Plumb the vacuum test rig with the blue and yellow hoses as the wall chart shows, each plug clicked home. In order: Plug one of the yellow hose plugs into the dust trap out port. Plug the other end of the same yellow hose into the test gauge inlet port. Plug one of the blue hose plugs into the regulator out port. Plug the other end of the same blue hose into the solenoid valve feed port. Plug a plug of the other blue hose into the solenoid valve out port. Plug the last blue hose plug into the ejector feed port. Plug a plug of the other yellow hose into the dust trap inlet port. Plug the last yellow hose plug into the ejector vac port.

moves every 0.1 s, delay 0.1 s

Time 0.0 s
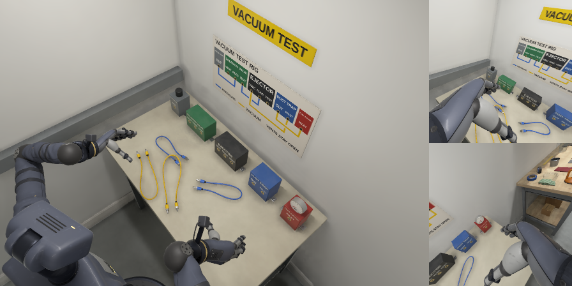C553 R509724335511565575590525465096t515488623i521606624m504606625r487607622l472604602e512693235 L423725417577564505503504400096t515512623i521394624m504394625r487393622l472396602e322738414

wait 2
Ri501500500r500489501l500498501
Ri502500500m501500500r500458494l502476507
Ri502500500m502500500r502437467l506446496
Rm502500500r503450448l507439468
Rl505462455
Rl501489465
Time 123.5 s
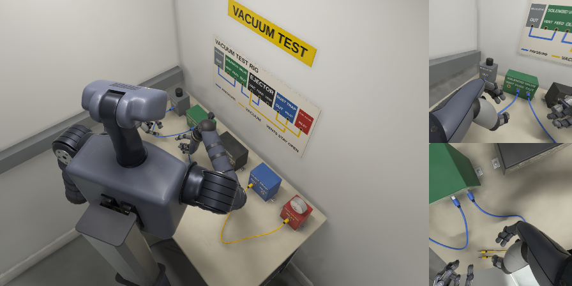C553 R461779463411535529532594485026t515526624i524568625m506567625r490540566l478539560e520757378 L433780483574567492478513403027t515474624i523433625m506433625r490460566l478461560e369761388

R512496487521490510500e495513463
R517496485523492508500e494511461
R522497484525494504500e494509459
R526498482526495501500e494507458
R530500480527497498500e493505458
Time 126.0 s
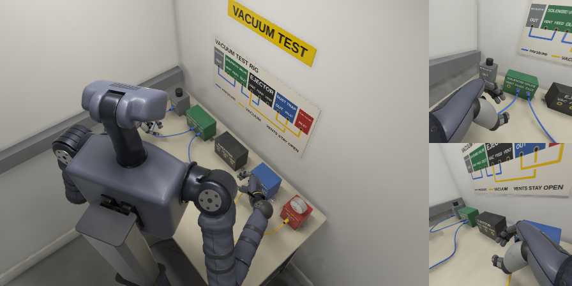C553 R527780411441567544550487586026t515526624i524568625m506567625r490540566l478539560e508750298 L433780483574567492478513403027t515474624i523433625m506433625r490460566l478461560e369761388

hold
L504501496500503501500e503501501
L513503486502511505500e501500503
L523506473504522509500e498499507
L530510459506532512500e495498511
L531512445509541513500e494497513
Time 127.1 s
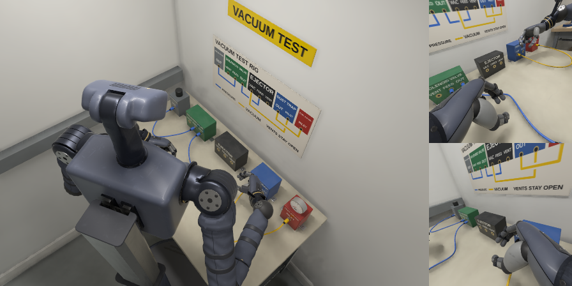C553 R527780411440567544550487586026t515526624i524568625m506567625r490540566l478539560e508750298 L447789441518589459403510479027t515474624i523433625m506433625r490460566l478461560e366759397

L480505454504544501500e495496512
L482503468502533500500e496496509
L487502480500521500500e498498507
L494501492499510500500
L498500498
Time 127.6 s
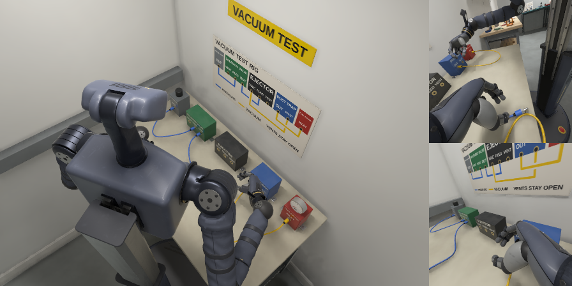C553 R527780411440567544550487586026t515526624i524568625m506567625r490540566l478539560e508750298 L437793419488593465413507548027t515474624i523433625m506433625r490460566l478461560e363757402

hold
hold
hold
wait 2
L503510500505500498500
L505520499511499497500
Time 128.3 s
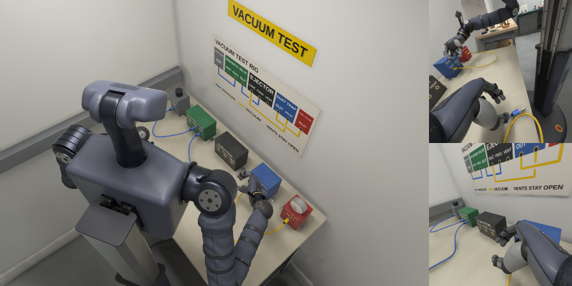C553 R527780411440567544550487586026t515526624i524568625m506567625r490540566l478539560e508750298 L437793419487593465414507550027t515474624i523433625m506433625r490460566l478461560e363757403

L505524497513499497500
L504523497513499496500
L502519498512499496500
L501515498512499497500
L501513499508499498500
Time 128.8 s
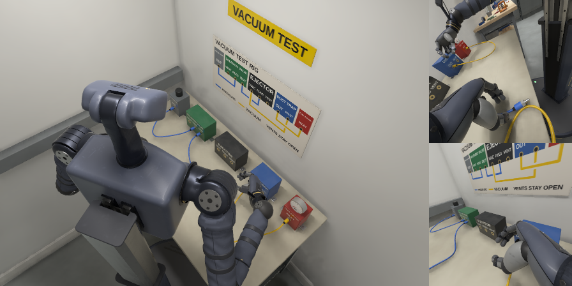C553 R527780411440567544550487586026t515526624i524568625m506567625r490540566l478539560e508750298 L439805419493599487413501550027t515474624i523433625m506433625r490460566l478461560e360756395

L500511499
L498507497
L496504495
L493501493
L491500492
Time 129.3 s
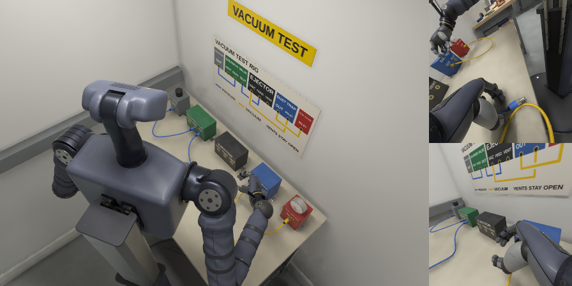C553 R527780411440567544550487586026t515526624i524568625m506567625r490540566l478539560e508750298 L438809417495600492413500549026t515474624i523433625m506434625r490460566l478461560e357756392

L491501492e494496491
L493501493m501499500
L495501494
L496502496m501498501
hold
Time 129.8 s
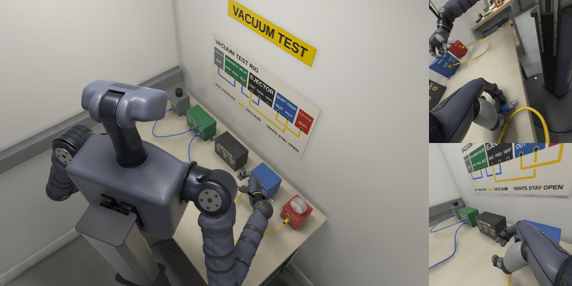C553 R527780411440567544550487586026t515526624i524568625m506567625r490540566l478539560e508750298 L434809414495600492413500549026t515474624i523433625m507433624r490460566l478461560e354754388

hold
hold
Lt500499500
hold
Lt500496500i500503500m500502501
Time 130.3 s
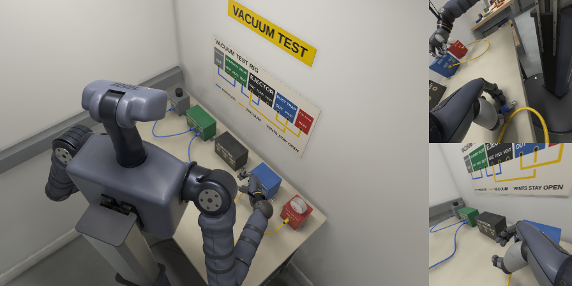C553 R527780411440567544550487586026t515526624i524568625m506567625r490540566l478539560e508750298 L434809413495600492413500549026t515474624i523433625m507433625r490460566l478461560e353753388

Lt500495500i500504500m500503501
Li500504500m500504501
Lt500496500i500504500m500504500
Lt500496500i500504500m500505500
Lt500496500i500505500m500504500
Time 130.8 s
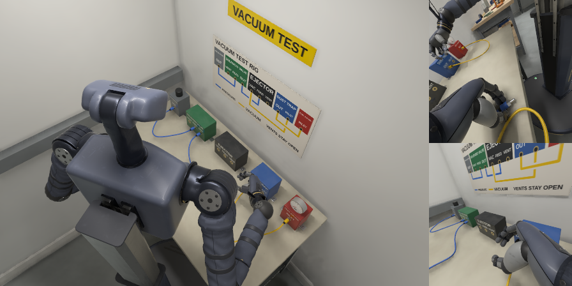C553 R527780411440567544550487586026t515526624i524568625m506567625r490540566l478539560e508750298 L434809413495600492413500549015t515468624i524438625m507438625r490460566l478461560e353753388

Lt500501500i500505500m500504501
Li500499500m500504501
Lt501494498i500502499m500501500
Lt502483495i499506498m499503498r500500498l501499498
Lt503475491i498511496m499507496r500500497
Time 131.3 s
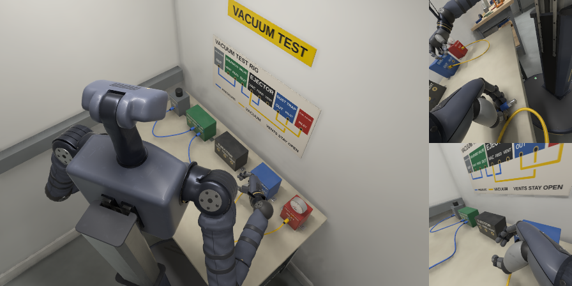C553 R527780411440567544550487586026t515526624i524568625m506567625r490540566l478539560e508750298 L434809413495600492413500549012t515469624i524440625m507442625r490460566l478461560e353753388

Lt503477491i498512495m499509495r500500497l501500497
Lt503478491r500500497l501500497
Lr500500497
Li497512496m500508496r500500497l500500498
Lr500500497l500500498
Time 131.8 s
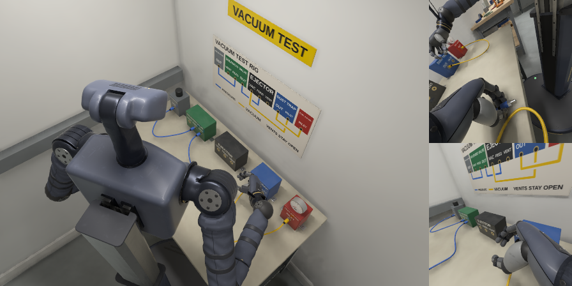C553 R527780411440567544550487586026t515526624i524568625m506567625r490540566l478539560e508750298 L434809413495600492413500549008t515464623i524441625m506442624r490460561l479461555e353753387

hold
Lm499509496r500499497l500499498
L500500500
hold
Lr500499499l500499499
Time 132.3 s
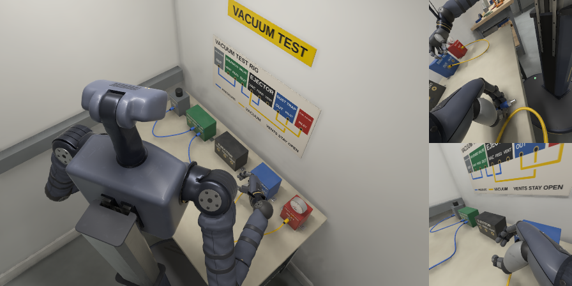C553 R527780411440567544550487586026t515526624i524568625m506567625r490540566l478539560e508750298 L434809413495600492413500549008t515464623i523440626m506442624r490459557l479460552e353753388

L501498500
L501492500
L501486501r499499499l500499499
L501484502498494499500
L502485502496488497500
L502487502496484497500
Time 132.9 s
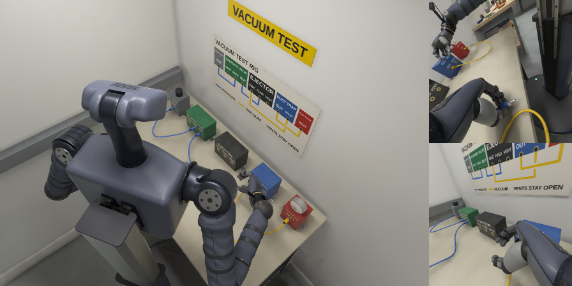C553 R527780411440567544550487586026t515526624i524568625m506567625r490540566l478539560e508750298 L435804414496599490411501546008t515464623i523440626m506442624r490458556l478458551e352753388

L503487502495483497500
L504487503495483497500e501500482
L506487504495482498500
L507488504494482498500
L508488505494482499500
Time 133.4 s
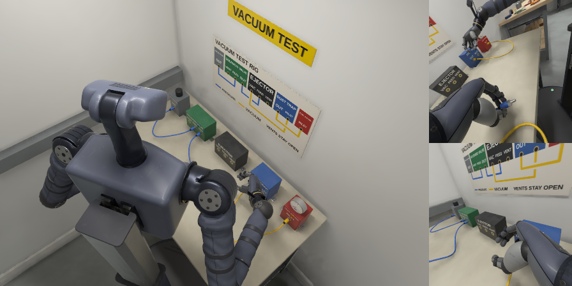C553 R527780411440567544550487586026t515526624i524568625m506567625r490540566l478539560e508750298 L437797415506598481402509516008t515464623i523440626m506442624r490458556l478458551e352752379

L510488505494483499500
L511488506494483499500
L511490506493483500500
L512490506493483500500e519508487
L513492507493483501500
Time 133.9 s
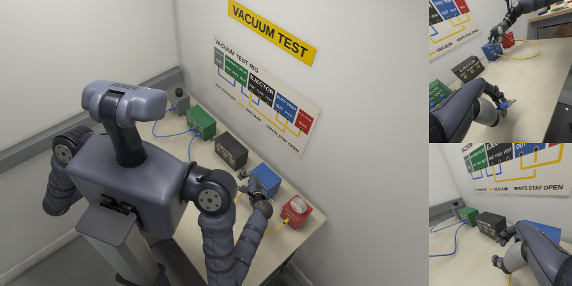C553 R527780411440567544550487586026t515526624i524568625m506567625r490540566l478539560e508750298 L442790417515595473402510482008t515464623i523440626m506442624r490458556l478458551e357754372

L514493507493483501500
L514494508493483501500
L514495508492483502500
L515495508492483502500e516505501
L516496508492483502500e512504505
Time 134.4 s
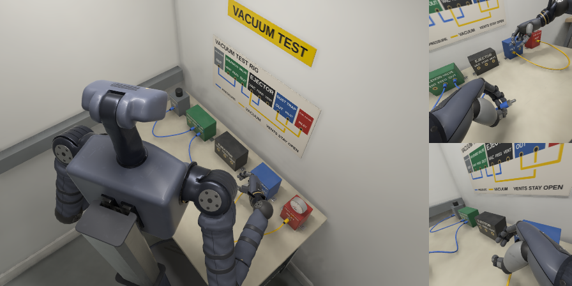C553 R527780411440567544550487586026t515526624i524568625m506567625r490540566l478539560e508750298 L450787421523591465413503451008t515464623i523440626m506442624r490458556l478458551e368759367

L515498508492484503500e509505509
L515498508492484503500e507505513
L515499508492484503500e505504516
L515499508491484504500e506504518
L515500508491484504500e507504520
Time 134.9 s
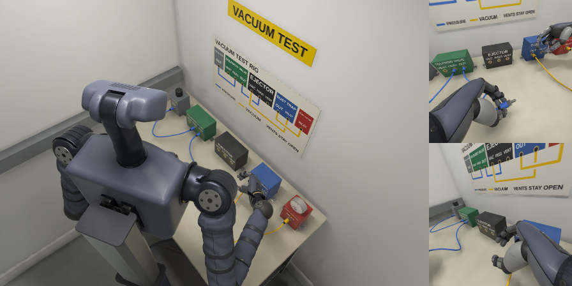C553 R527780411440567544550487586026t515526624i524568625m506567625r490540566l478539560e508750298 L459785425530587460432489427008t515464623i523440626m506442624r490458556l478458551e373761373

L516501509491484504500e508504521
L516501509491484504500e510504523
L515501508490485505500e511504524
L515502508490485505500e512503525
L516503508490485505500e513502526
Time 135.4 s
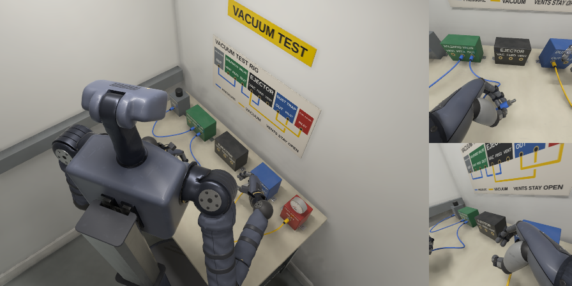C553 R527780411440567544550487586026t515526624i524568625m506567625r490540566l478539560e508750298 L468785429535582454458470414008t515464623i523440626m506442624r490458556l478458551e378763384

L516503508490485506500e514501527
L515504509490485506500e514500528
L515504509490486506500e515498528
L515505508490486507500e515497529
L515505508490486507500e516495529
